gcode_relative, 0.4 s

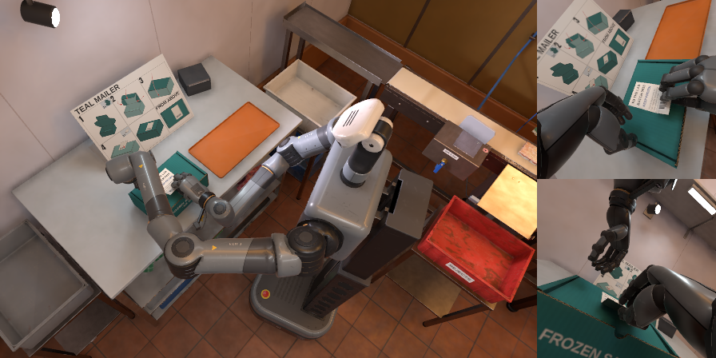R 589 70 983, 70 -15 -70, 66 -26 71, 4, tips 17 35 123, 24 54 125, 6 57 123, -13 52 120. L 665 141 1024, -21 19 -96, -56 78 28, 26, tips 17 -25 124, 25 -68 125, 6 -68 125, -15 -69 121. Base. Camera 127 543 2156, 13 -48 -87, -91 -40 9

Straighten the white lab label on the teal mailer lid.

T1 G91 G1 X0.1 Y-0.1 Z-0.4 A0.0 B0.0 C0.0 S4.3
T2 G91 G1 X-5.0 Y-62.1 Z-30.7 A-0.3 B-0.3 C-0.5 S26.7
